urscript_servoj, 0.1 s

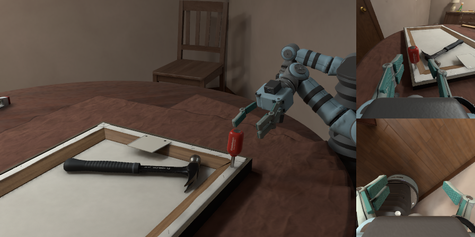R joints 31 0 72 0 -103 0, 455 -212 676, 0 0 -100, 0 -100 0, 120. L joints 3 22 122 -49 -102 59, 338 498 882, 19 93 -32, 98 -20 0, 60. Torso joints 249. Camera -2 1397 1283, 48 -79 -38, -86 -52 -1
servoj([0.5438, 0.0000, 1.2489, -0.0003, -1.7929, 0.0000]) # right
rq_move(0) # right
servoj([0.0583, 0.3827, 2.1274, -0.8573, -1.7732, 1.0308]) # left
rq_move(127) # left
set_torso([0.249])

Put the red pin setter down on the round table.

servoj([0.5439, -0.0008, 1.2491, -0.0013, -1.7932, 0.0002]) # right
servoj([0.0538, 0.4134, 2.1036, -0.8274, -1.7654, 1.0663]) # left
